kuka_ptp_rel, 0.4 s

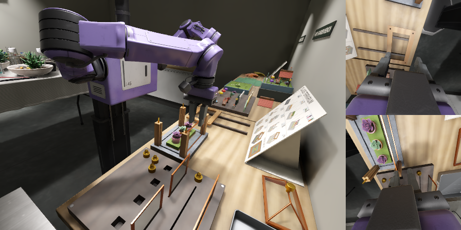R joints 116 32 71 93 -37 -102 -3, 515 -112 151, 0 0 -100, 100 2 0, 24. L joints 166 48 31 123 -22 -93 -16, 392 235 206, 0 0 -100, -100 -2 0, 67. Torso joints 747. Base. Camera 689 -560 392, -47 77 -43, 84 54 7

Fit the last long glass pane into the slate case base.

R: PTP_REL {A1 -3.21, A2 5.70, A3 0.06, A4 -10.59, A5 -1.74, A6 -3.58, A7 -13.35}
L: PTP_REL {A1 0.25, A2 0.26, A3 -0.16, A4 0.20, A5 -0.07, A6 -0.08, A7 0.04}
